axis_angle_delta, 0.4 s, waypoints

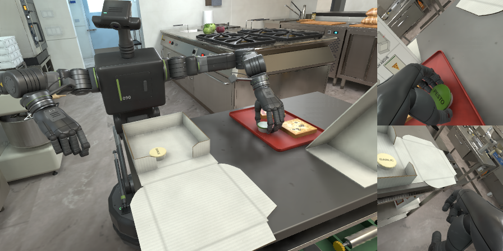R 572 -221 940, 7 1 -100, 80 60 6, 27, tips 16 18 106, 16 76 107, 6 44 74, -10 40 66, -22 39 60. L 539 395 870, 0 0 -100, -100 -1 0, 50, tips 15 -15 124, 21 -80 126, 4 -79 126, -12 -79 122, -27 -79 110. Base. Camera 1168 -99 1279, -85 28 -46, 34 94 -6

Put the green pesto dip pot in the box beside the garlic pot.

right position: 0.0 0.0 0.0; gripper: 2.8; thumb: 0.0 0.0 0.0; index: 0.0 0.0 0.0; middle: 0.0 0.0 0.1; ring: 0.0 0.0 0.0; little: 0.0 0.0 0.0
left position: 0.0 0.0 0.0; gripper: 2.8; thumb: 0.0 -0.4 0.0; index: 0.0 0.6 0.0; middle: 0.0 0.5 0.0; ring: 0.0 0.9 0.0; little: -0.1 0.6 0.0
base: 0.0 0.0 0.0
